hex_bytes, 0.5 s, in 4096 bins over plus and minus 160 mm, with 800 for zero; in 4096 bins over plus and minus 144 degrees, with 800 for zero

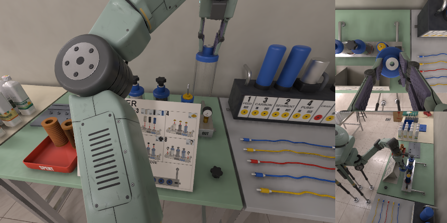R 128 132 511, 4 94 33, 99 0 -13, 33. Base. Camera 544, 0 61 79, 100 0 0

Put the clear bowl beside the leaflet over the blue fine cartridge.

A4A5DF8AB800800800CD4800800800
